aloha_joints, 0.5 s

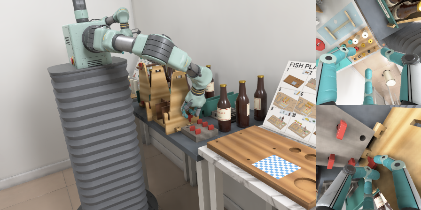R joints 74 75 -106 98 -86 59 83, 384 -379 72, 0 43 -90, -1 90 43, 25, tips 0 17 120, 20 11 148, -19 10 148. L joints 106 70 -85 129 -116 124 -72, 347 318 349, 0 -3 -100, 0 -100 3, 63, tips 0 39 147, 34 -20 147, -34 -20 147. Torso joints 493. Base. Camera -226 -1399 538, 38 87 -31, 90 -43 -11
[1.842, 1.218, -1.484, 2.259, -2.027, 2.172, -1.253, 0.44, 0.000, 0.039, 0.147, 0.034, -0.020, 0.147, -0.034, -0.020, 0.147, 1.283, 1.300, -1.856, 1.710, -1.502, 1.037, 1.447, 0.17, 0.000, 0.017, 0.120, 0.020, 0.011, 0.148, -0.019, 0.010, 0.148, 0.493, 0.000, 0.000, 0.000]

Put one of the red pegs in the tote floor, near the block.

[1.842, 1.218, -1.484, 2.259, -2.027, 2.173, -1.252, 0.44, 0.000, 0.040, 0.146, 0.035, -0.020, 0.147, -0.035, -0.020, 0.147, 1.231, 1.290, -1.837, 1.651, -1.393, 1.013, 1.347, 0.07, 0.000, 0.017, 0.120, 0.017, 0.010, 0.148, -0.016, 0.010, 0.147, 0.493, 0.000, 0.000, 0.000]
